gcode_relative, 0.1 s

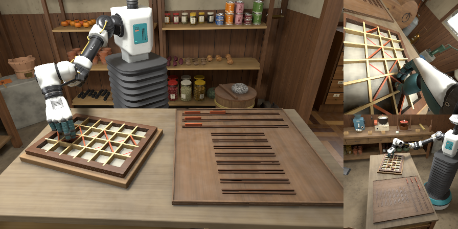R 570 -540 57, 1 1 -100, 100 -6 1, 13, tips 15 32 124, 21 59 125, 4 60 125, -9 38 59, -21 38 55. Base. Camera 1367 -602 531, -74 46 -50, 54 84 -3

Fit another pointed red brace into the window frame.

G91 G1 X4.8 Y16.7 Z4.8 A-0.3 B0.4 C-3.2 S13.2
